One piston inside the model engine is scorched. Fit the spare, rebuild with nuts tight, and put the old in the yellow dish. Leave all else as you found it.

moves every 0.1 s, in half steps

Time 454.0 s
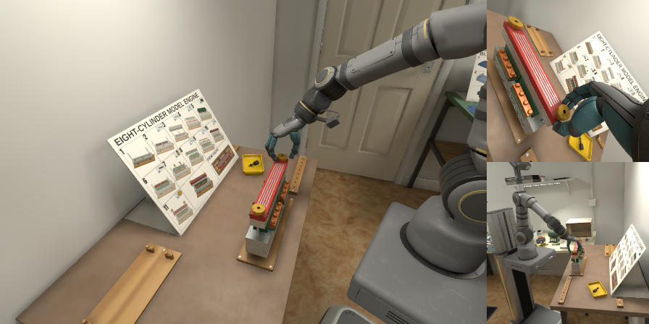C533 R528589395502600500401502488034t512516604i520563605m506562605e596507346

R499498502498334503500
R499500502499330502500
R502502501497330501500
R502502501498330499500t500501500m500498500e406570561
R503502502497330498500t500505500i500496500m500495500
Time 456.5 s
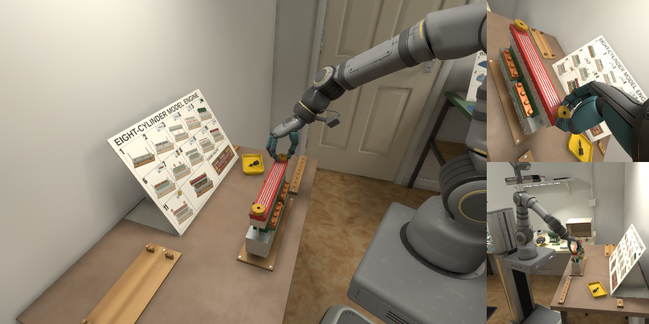C533 R528589394502600500400502502021t512523604i520556605m506556606e599507345

R501498503501602503500
R501498503502590501500
R500498504502584501500
R500498504502580501500
R500498504502580501500
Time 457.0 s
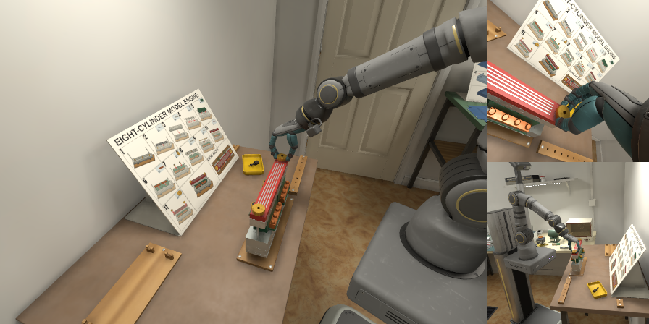C533 R528589394501600499421501561021t512523604i520556605m506556606e605506339

R500500504503580499500
R500500504503590499500
R500498504503612499500
R500498504503634499500
R501498505503652499500
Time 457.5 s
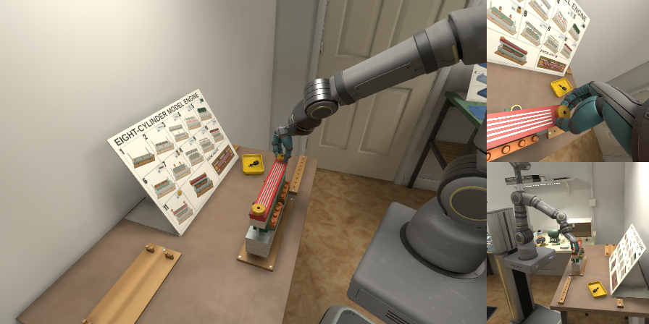C533 R528589394500600498473502596021t512523604i520556605m506556606e600506340

R501498505504662498500
R501498505504666498500
R501498505504668498500
R502498504502670497500
R502498504501670498500
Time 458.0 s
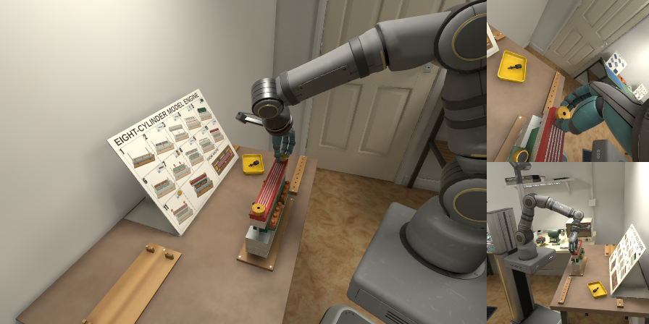C533 R527589395499600500572501569021t511522604i520555605m506556606e580513352

R502498501499670497500t504519494i499493498m499490496
R502498501499654497500
R502498501499608497500
R501498503498562499500
R501498503498526499500
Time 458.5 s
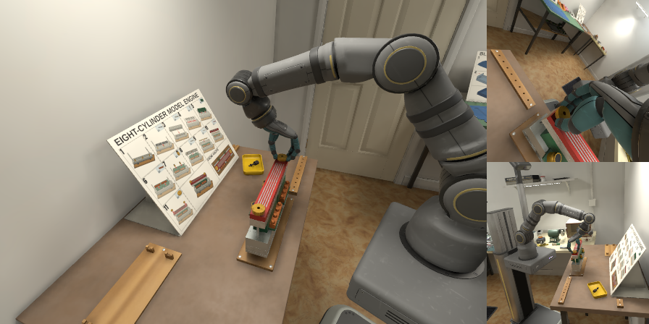C533 R528589395500600501599500487021t512522604i520555605m505556606e569523361

Rt503515495i499495498m500492497
Rt503513496m500493497
Rt503514496
Rt502509498i499497499m500495498
Rt500502500i500499500m500499500
R502498501t500499500i500501500m500501500
Rt500499500i500501500m500501500
Rt500499500i500502500m500502500
Rt501498500i500503500m500502500
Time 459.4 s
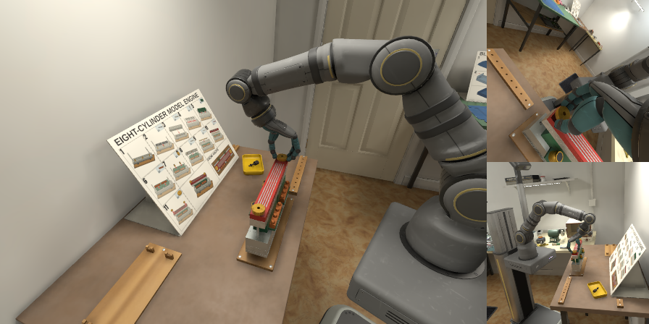C533 R528589395500600500599500483025t512520605i520558605m505558606e569523362

Rt501494500i500506500m500506500
Rt501495500m500505499
hold
Rt500499500
R502500501500488500500t500501500i500499500m500499500
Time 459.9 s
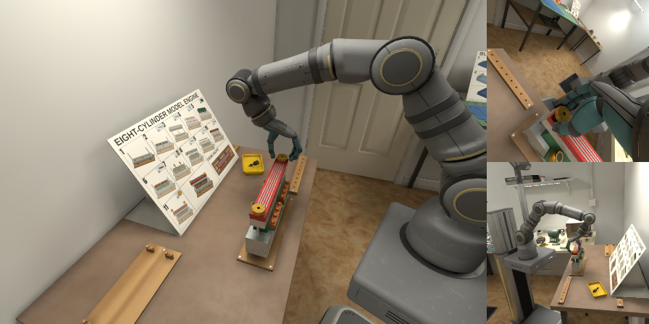C533 R528589395500600500599500483036t512515605i520563605m505564605e569523362

R502500501500452500500
R500500500500412500500
R500498500500384500500e543456463
R500498500500370500500
R500498500500366500500
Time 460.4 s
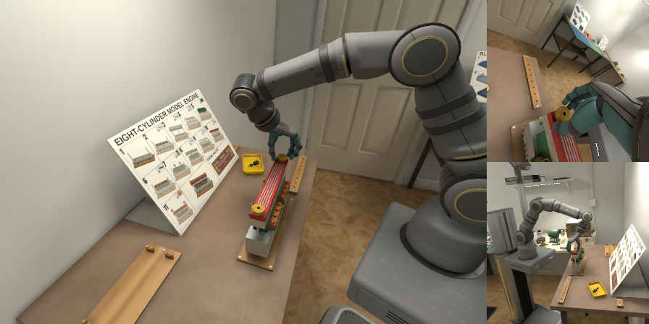C533 R528589395500600500594500534034t513516605i520562605m505563605e574518357

R500498500500364500500
R502498501500362500500
R502498501500374500500t500504500i500497500m500496500
R502498501503412499500t500505500i500496500m500495500
R500498500503450499500t500505500i500496500m500495500
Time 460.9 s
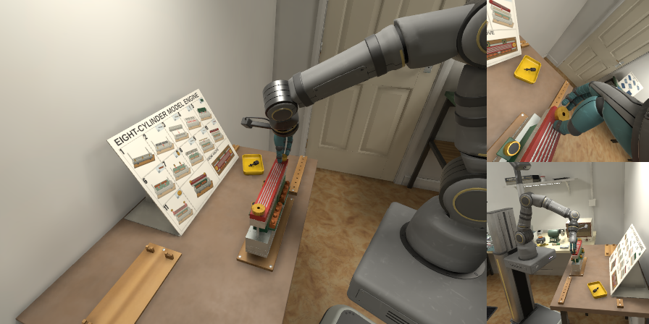C533 R528589395500600500536500593029t513518605i520560605m505560605e588509347

R500500500t500499500i500496500m500495500
Rt500499500i500496500m500496500
Rt500502500i500499500m501500500
Rt500510498i500498499m500497498
Rt501516496i499495498m500494497
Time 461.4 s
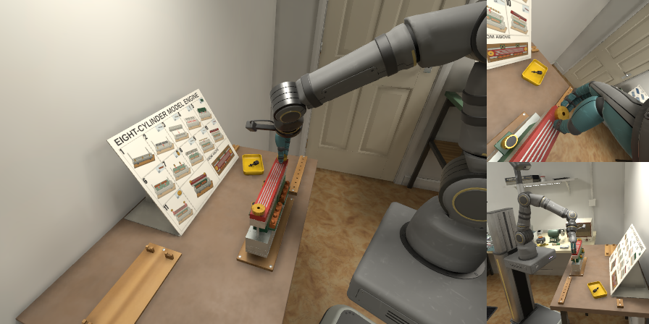C533 R528589395500600501528499596024t513520605i520556605m505556605e590508346

Rt501518495i499493498m499492497
Rt502517495
Rt502518495i499492498m500491497
hold
Rt502519495
Rt502519494
Rt502520494i499492498m499491497
R501498503499510502500
R501498503499542502500
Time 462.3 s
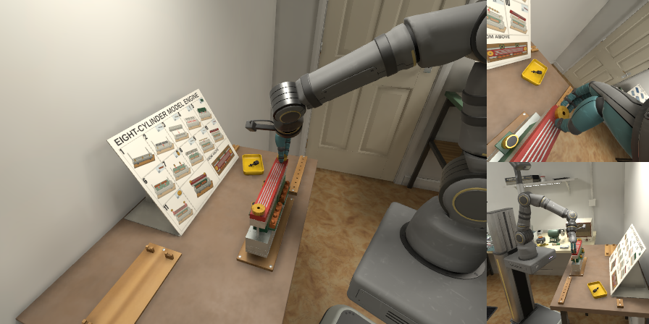C533 R528589395500600501530500595021t512522604i520555605m505555605e590508346

R501500503497574501500
R501500503498598499500
R501500503498608499500
R501500503501614498500
R501500503501616498500
